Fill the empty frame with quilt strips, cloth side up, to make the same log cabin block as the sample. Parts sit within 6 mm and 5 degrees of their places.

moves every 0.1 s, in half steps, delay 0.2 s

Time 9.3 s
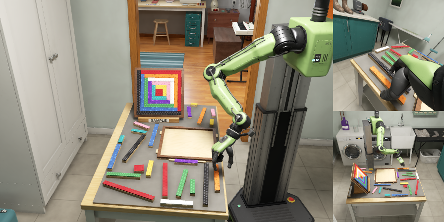C528 R560714527503596472403496475030t515515624i516577625m506544574r490540566e561639613

R439504466491542501500t500502500i499497500
R460502479496530501500t500503500
R477498491498516501500t500503499i500495499r500500499
R492496498498504501500t500502500i500499500
Rt500505499i500494499m500500499
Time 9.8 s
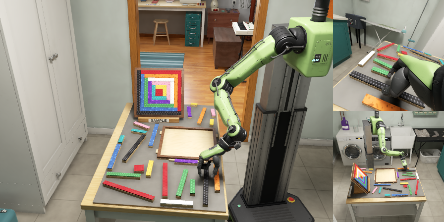C528 R544716517489594466401494514018t515523624i515570625m506544574r490540566e568650601

Rt500499500i500502500m501500500
Ri500501500m500500501
Rm500500501
hold
hold
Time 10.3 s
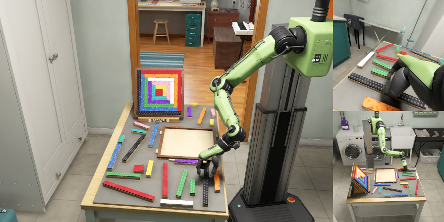C528 R543716517489593466401493514016t515525624i515569625m506544575r490540566e568650601

R504516502498500497500
R505532504496498493500
R504534502497498492500
R501528502501500494500
R502522499
R502518499501500497500
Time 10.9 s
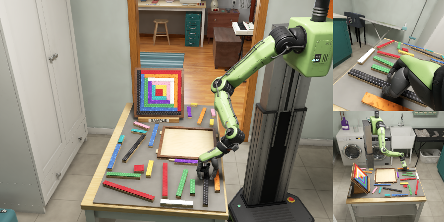C528 R544721518493593464401498513017t515524624i515569625m506544575r490540566e570652602

hold
hold
hold
R500500500t500504500i500497500
hold
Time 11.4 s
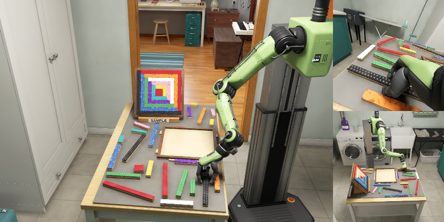C528 R544725518495593465401500514017t515524624i515569625m506544575r490540566e572654601

R500500500i500497500
Rt500503500i500496500
Rt500503500
Ri500496500
Rt500499500i499500500
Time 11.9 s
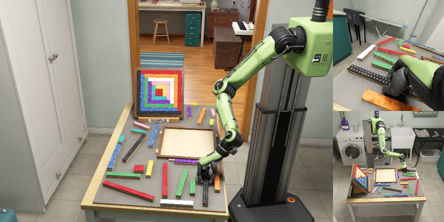C528 R544725518495593465401500514010t515529624i516565625m506543574r490540566e572654601

Rt500505499i500494499m500500499
Rt501512496i502488496m500500497r500500497
Rt501517495i502484495
R500496500m500500497r500500497
R500488500501500502500i502485495m500500497r500500497
R502478499501500504500i503485495m500500497
R502466499502500506500m500500497r500500497
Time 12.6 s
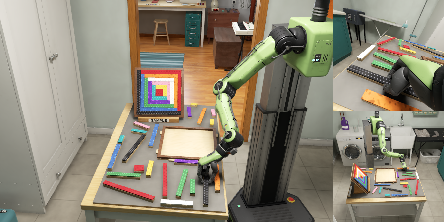C528 R544725518495593465401500514007t515531624i515562625m506544572r490540563e572654601

R503464501502500506500m500500497r500501497
R503470501501500504500
R500480500499500503500t502516495m500500497r500501498
hold
R500498500m500500497r500501498
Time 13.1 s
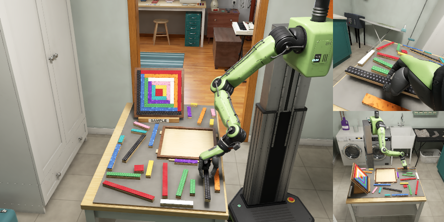C528 R544718518491593466401495514007t515531624i516562625m507544567r490541559e569651601

hold
hold
Rm500501499r500501499 B497500495
B487500481
R499498503500500500500 B475501462
R498498511 B467502448
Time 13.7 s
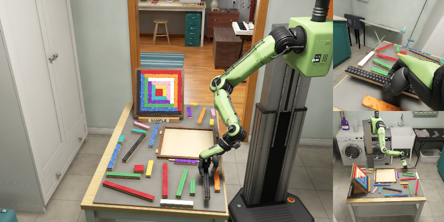C528 R544716518489593466401494514007t515531624i516562625m507544563r490542556e568650602

B464502444
B468502452
B477501467
Rt503516496 B490500487
R504500488
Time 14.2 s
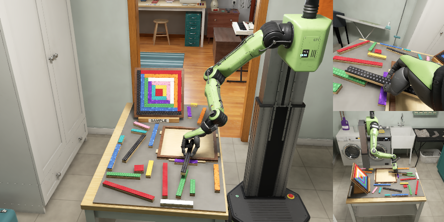C528 R526716560484593468405494531007t515531624i516562625m507545563r490543555e565650637

R501500490
hold
hold
hold
hold
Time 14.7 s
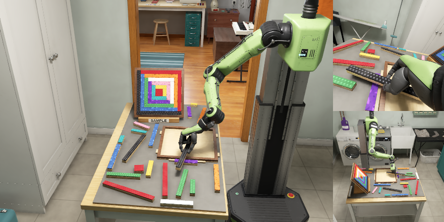C528 R524716564483593469406494533007t516531624i516562625m507545563r490543555e565650641

hold
R514492517501490502500
R532484541499480503500
R552482564499474498500
R565486577498472494500
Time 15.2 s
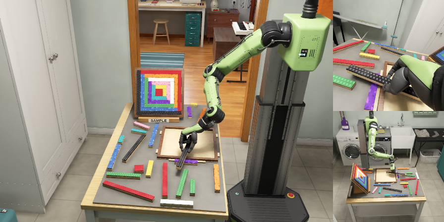C528 R526715565483593468405493530007t516531624i516562625m507545563r490543555e564649644

R573494579497476485500
R577502576497484478500
R577510576498492472500
R570514574499498469500
R555512557500502474500
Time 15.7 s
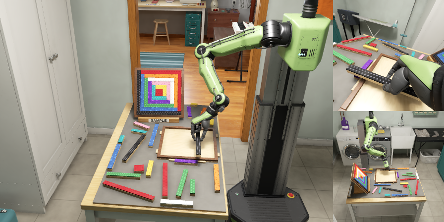C528 R543712585499593464400503509007t516531624i516562625m507545563r490543555e552623656

R535508539500504481500
R516504521
R506500508501500497500
hold
hold
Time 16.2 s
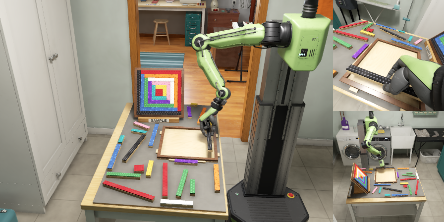C528 R556715597517591463403522510007t516531624i516562625m507545563r490543555e548612655

R498500501500500500500
hold
hold
hold
R501510502499502498500
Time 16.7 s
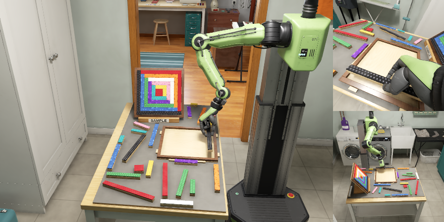C528 R557715597518591464403523510007t516531624i516562625m507545563r490543555e547611654

R503520505500502500500
R507526503504502507500
R509526496510500512500
R514516488508500509500
R511504483
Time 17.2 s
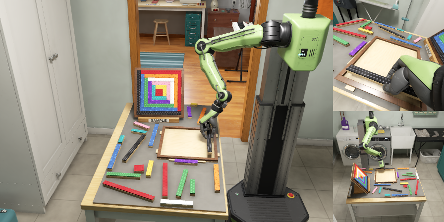C528 R557719598514593465403520512007t516531624i516562625m507545563r490543555e554620663

R505500482501500502500
R500500486
R498500494498500501500
R500500500497500499500
R498506501494500494500
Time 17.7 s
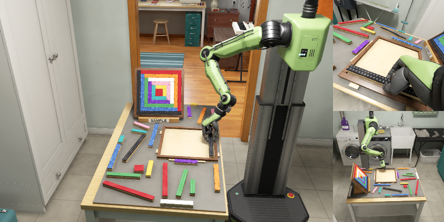C528 R559721594511594468402516512007t516531624i516562625m507545563r490543555e562632667

R496510505491500489500
R498508504493500493500t503516495i501485495
R502502503498500497500
R508500502
R510500501
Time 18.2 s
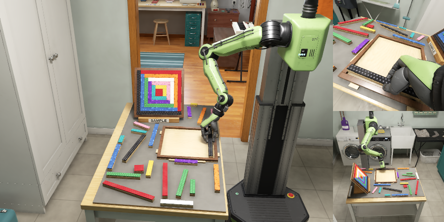C528 R558723595516591463403521511007t516531624i515562625m507545563r490543555e560630667

hold
hold
R500500500
hold
hold
Rt502512496i502488496
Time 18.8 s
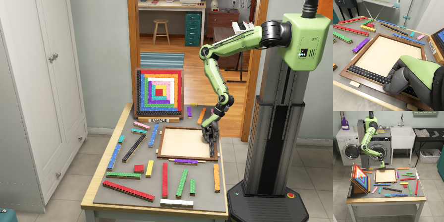C528 R560723595517591463403522511007t516531624i515562625m507545563r490543555e561630668

Rt501504499i501496499
Rt500499500i500501500
Rt500498500i500502500
Rt500497500i500503500
Rt500496500i500504500
Rt500496500m500499505r500498505
Rm500498507r500499505
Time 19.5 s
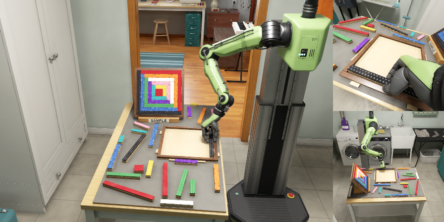C528 R560723595517591463403522511011t516529624i515565625m507545563r490543555e561630668

Rm500499509r500499505
Rm500500503r500499506
R500498500m500500502
R501484502m500500502r500499504
R495470496501498504500
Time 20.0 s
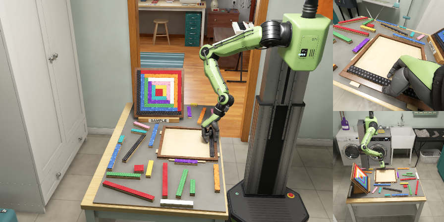C528 R560723595517591463403522511016t516525624i515569626m507543571r490541562e561630668

R462466475510488522500m500500502r500500501
R425466456521480539500m499501502
R404468446530480545500
R395472442533484543500
R389478444536492536500
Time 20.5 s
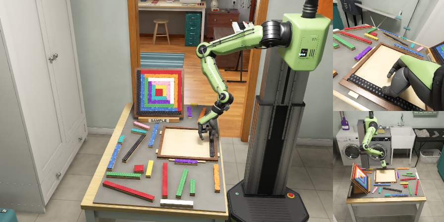C528 R553717592508595469401510506016t516525624i515569626m507543573r490540566e555626661

R385484449536500529500t499500500
R380492452537506519500
R379498455538510511500
R388504461535510498500
R401510470531510489500
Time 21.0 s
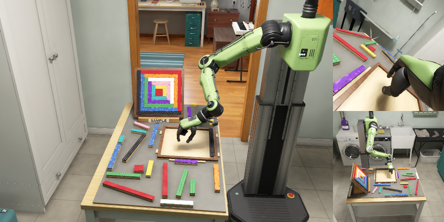C528 R523711579477597501403478494016t515525624i515569626m506544574r490540566e559642646

R416514479523508485500
R435516485516504485500
R457512493508500487500
R476508497504498492500
R490504499502498496500
